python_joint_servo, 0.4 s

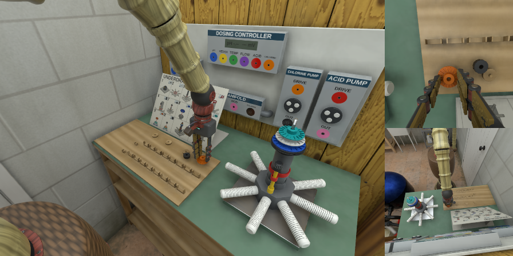R joints 11 33 37 77 0 33 1, 635 -112 47, 0 0 -100, 21 98 0, 36. Torso joints 289. Base. Camera 112 -348 571, 73 39 -56, 45 -89 -3
arm.servo_j([0.186, 0.570, 0.638, 1.346, 0.006, 0.581, 0.022])
arm.gripper.move(0.036)
torso.move(0.289)
base.move(0.000, 0.000, 0.000)

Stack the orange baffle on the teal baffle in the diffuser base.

arm.servo_j([0.186, 0.570, 0.643, 1.348, 0.006, 0.570, 0.022])
